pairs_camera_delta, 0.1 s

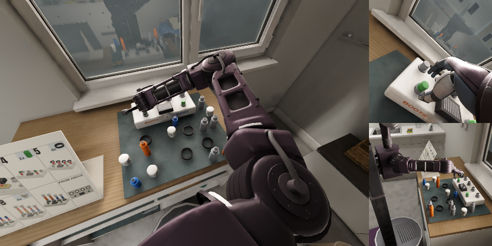R -202 -68 644, -10 48 87, -36 -83 42, 49, tips 12 8 105, 20 70 106, 6 69 105, -8 34 50, -18 33 44. Base. Head -37 51. Camera 589, 0 -61 -79

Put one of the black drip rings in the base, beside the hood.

position x=+4 y=+21 z=-33 rotation rx=-1.8 ry=-1.7 rz=-5.8 grip=+32 thumb thumb_x=+0 thumb_y=-17 thumb_z=-1 index index_x=+0 index_y=+16 index_z=-1 middle middle_x=+0 middle_y=+17 middle_z=+0 ring ring_x=+0 ring_y=+0 ring_z=+2 little little_x=+0 little_y=-1 little_z=+3 | base forward=+0 left=+0 turn_left=+0.0
